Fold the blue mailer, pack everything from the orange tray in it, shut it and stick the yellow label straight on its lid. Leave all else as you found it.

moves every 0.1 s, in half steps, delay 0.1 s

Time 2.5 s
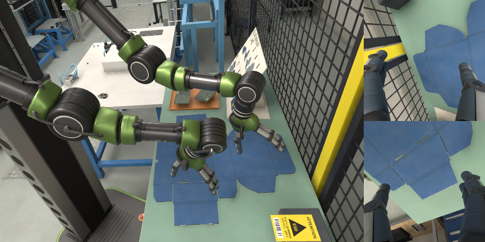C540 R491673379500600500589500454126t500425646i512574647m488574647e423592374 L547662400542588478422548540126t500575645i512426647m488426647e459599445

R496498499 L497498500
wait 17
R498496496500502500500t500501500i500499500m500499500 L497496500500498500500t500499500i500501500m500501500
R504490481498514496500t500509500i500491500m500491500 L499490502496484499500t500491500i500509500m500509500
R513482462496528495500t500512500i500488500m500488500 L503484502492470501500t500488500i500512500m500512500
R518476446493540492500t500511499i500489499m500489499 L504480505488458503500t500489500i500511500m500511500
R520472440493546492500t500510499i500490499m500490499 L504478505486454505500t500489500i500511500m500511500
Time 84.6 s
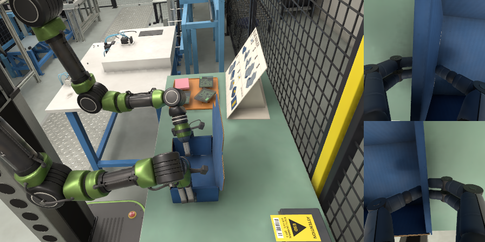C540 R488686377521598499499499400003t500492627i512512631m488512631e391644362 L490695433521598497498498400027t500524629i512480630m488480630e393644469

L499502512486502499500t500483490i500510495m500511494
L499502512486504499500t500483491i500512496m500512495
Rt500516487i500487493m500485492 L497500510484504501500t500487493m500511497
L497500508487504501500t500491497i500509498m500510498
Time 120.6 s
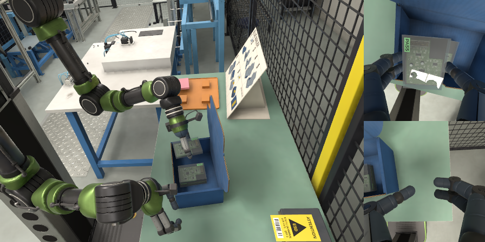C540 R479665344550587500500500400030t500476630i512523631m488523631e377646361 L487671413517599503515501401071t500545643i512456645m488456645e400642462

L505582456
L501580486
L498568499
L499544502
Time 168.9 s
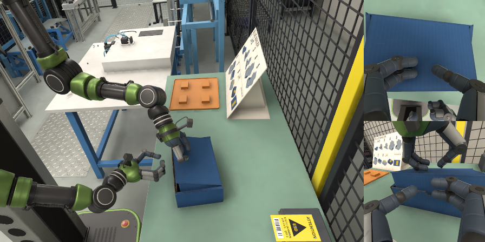C540 R465669400592507540540502408022t500480629i512519630m488519631e358609345 L487667402540591495505493400022t500520629i512481631m488481630e383608452

L494516501499500504500
L490532500498500509500
L488546499498500513500
L490550500498500513500
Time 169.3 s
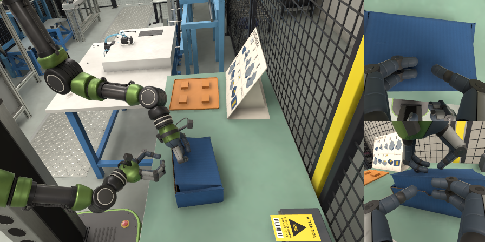C540 R465668400592507540540502408022t500480629i512519630m488519631e358609345 L486669402539592495505492400022t500520629i512481631m488481630e383608452

L493546500499500512500
L494536501m500499501
L496522499
hold
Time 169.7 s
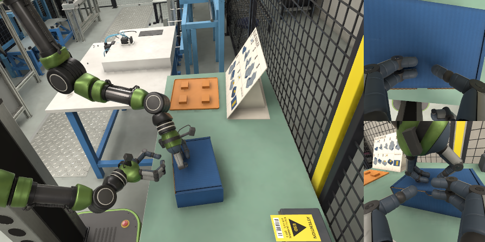C540 R465669400592507540540502408022t500480629i512519630m488519631e358609345 L485677402532595494506492400022t500520629i512481631m488482630e387607451

hold
Lm500498502
Lm500498503
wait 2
L496504499
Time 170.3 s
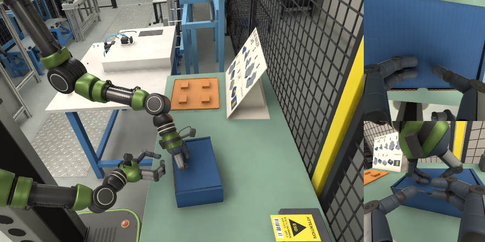C540 R465669400592507540540502408022t500480629i512519630m488519631e358609345 L485678402532595495506493400022t500520629i512481631m488482630e387607451

Re490512497 Lm500497503e496514502
Re482522494 Lm500497504e493526502
R497498500e473532493 Le492538504
Re472538491 Le492546504
Re469542492 Le492550504
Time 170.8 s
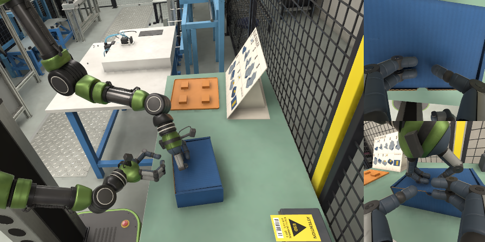C540 R465669400592507540540502408022t500480629i512519630m488519631e356611344 L485677402532595495506492400022t500520629i512481631m488481630e387610451

Re469546492 Le492552504
Re472544491 Le493552502
Re475542494 Lm500497503e493548502
R500498500e481536496 Le496540502
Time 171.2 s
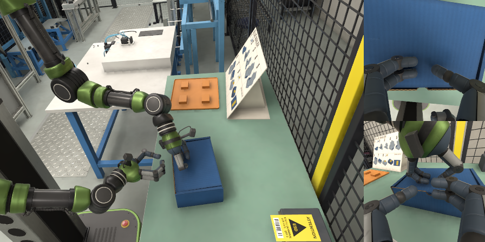C540 R465669400591507540540502408022t500480629i512519630m488519631e351618343 L485677402532595495506492400022t500520629i512481631m488482630e386618452

R498500499e485526497 L497506500m500496504
Re492516497
hold
hold
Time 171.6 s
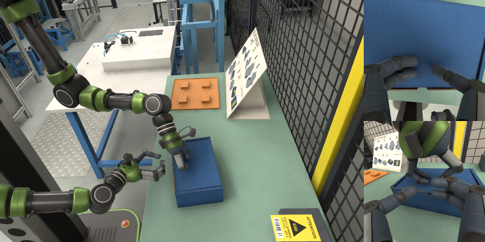C540 R465668400592507540540502408022t500480629i512519630m488519631e349623342 L485677402532595495506492400022t500520629i512481631m488481630e385623452

hold
R493488472487502498500 L508474513496500505500t500502500i500498500m500494504
R489476444471504496500 L523446527494500508500t500506500i500494500m500488503
R487466421459504495500 L549436551490500517500m500487502
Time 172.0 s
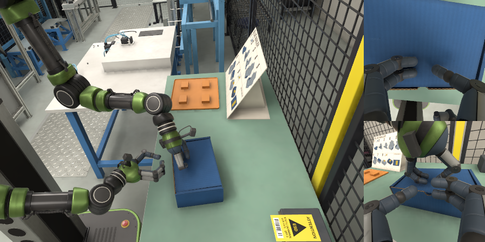C540 R465668398592507539539499408022t500480629i512519630m488519631e348623342 L485676403530595494506492400025t500521629i512480631m488479633e385623452

R492464412455504494500 L567444571485502524500m500496498
R507470413452504494500 L580460587484502528500m500502497
R526478417452506494500 L584468589483502530500m500504498
R547486420452506494500 L565478567489502522500m500503499
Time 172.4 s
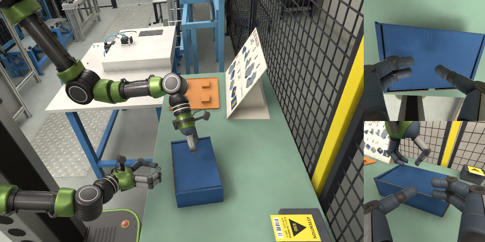C540 R464663385593514535538475411022t500480629i512519630m488519631e339620346 L496668413518597487507485401035t500526629i512475631m488473631e397620452

R560492422452506494500
R571496423452506494500 L511492516498500506500
R577498425452506494500
R582498426452506494500 L497496500
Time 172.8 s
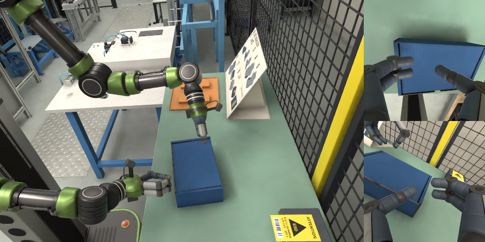C540 R474662373594519528534452419022t500480629i512519630m488519631e343622350 L502666420510598483507482402034t500526629i512475631m488475631e409616455

R586500427451506496500
R588502428451506496500
R588502431451506496500
R587502430452506494500
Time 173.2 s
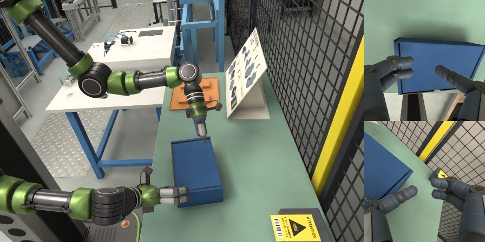C540 R488662361595523521531431434022t500480629i512519630m488519631e354624350 L502666420510598483508482402034t500526629i512475631m488475631e409616455

R587502430452506494500
R588504431452506494500
R589508436452506494500
R596518444452506497500
